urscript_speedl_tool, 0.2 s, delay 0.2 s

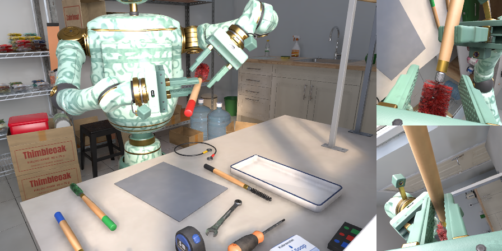R 12 122 713, 99 -6 15, 2 98 22, 15. L 36 105 770, -70 71 -11, -71 -70 -5, 54. Base. Camera 462, -1 31 95, 100 2 0

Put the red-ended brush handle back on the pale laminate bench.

speedl(in_tool([0.000, 0.000, 0.000, 0.00, 0.00, 0.00]), a=5) # right
rq_move(255) # right
speedl(in_tool([-0.005, -0.007, 0.006, -1.82, 0.01, -0.71]), a=5) # left
rq_move(130) # left
set_base([0.000, 0.000, 0.00])
